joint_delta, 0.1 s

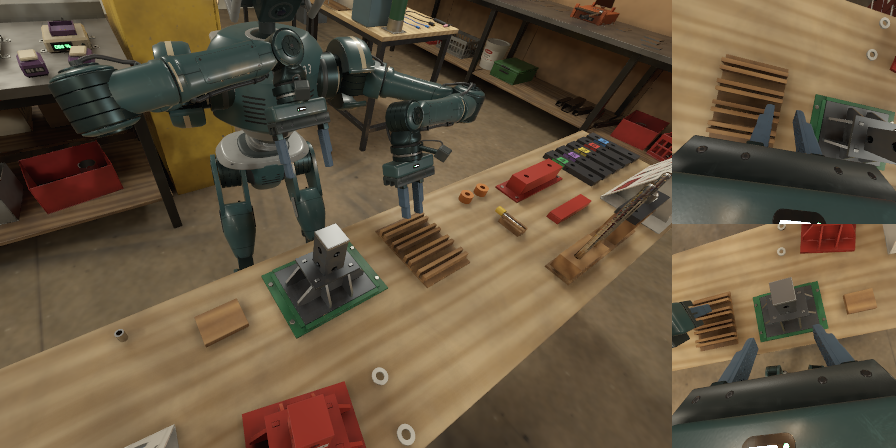R joints 111 21 -78 126 -95 98 95, 363 -14 265, 53 9 -84, 16 -99 0, 78. L joints 84 55 -75 128 -115 95 78, 450 212 157, 48 8 -88, 16 -99 0, 28. Torso joints 328. Base. Camera 851 -211 651, -60 34 -72, 40 91 10

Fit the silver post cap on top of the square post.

R507500502501511500503500 L501500501500502501500500 T499
